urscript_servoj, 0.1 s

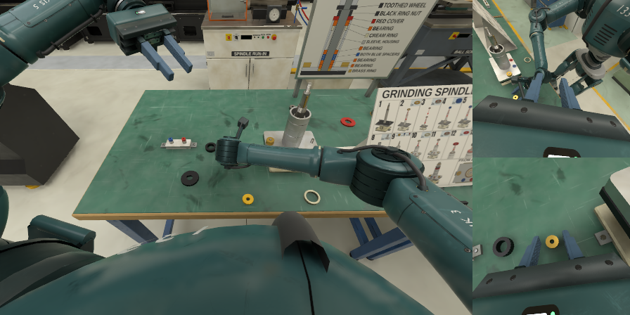R joints 70 -7 -101 73 -152 73 90, 527 126 20, 68 6 -73, 10 -100 1, 44. L joints 92 58 -74 83 -32 100 -76, 421 224 341, -38 -76 -53, -90 44 0, 34. Torso joints 428. Base. Head 15 50. Camera 104 20 502, 62 17 -77, 26 -97 0
servoj([1.2212, -0.1181, -1.7571, 1.2803, -2.6498, 1.2763, 1.5775]) # right
rq_move(154) # right
servoj([1.5990, 1.0179, -1.2990, 1.4442, -0.5504, 1.7512, -1.3281]) # left
rq_move(176) # left
set_torso([0.428])
set_base([0.000, 0.000, 0.0000])
set_head([0.2633, 0.8734])

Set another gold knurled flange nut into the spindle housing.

rq_move(207) # right
set_base([0.000, 0.000, -0.0001])
